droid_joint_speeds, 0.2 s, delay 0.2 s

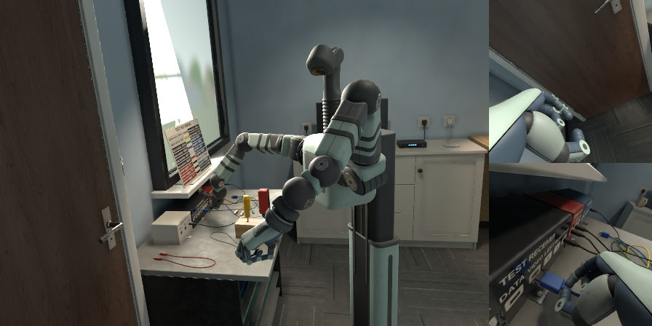R joints 102 57 22 77 52 26 70, 414 -643 40, 45 -28 -85, -54 -84 -1, 0, tips 15 29 90, 16 44 92, 6 37 53, -8 36 47. L joints 162 25 -32 106 -26 -24 -31, 481 384 306, -3 -17 -98, -99 16 0, 10, tips 15 -24 90, 14 -55 91, 5 -37 62, -8 -34 56. Torso joints 735. Base. Camera 687 1103 739, -26 -93 -25, -95 29 -8

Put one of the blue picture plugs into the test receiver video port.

[-0.06, -0.04, 0.02, -0.06, -0.03, -0.01, 0.02, 1.00, 0.000, 0.000, 0.000, 0.000, 0.000, 0.000, 0.000, 0.000, 0.000, 0.000, 0.000, 0.000, 0.00, 0.00, 0.00, 0.00, 0.00, 0.00, 0.00, 0.89, 0.000, 0.000, 0.000, 0.000, 0.000, 0.000, 0.000, 0.000, 0.000, 0.000, 0.000, 0.000, 0.000, 0.000, 0.000, 0.00]
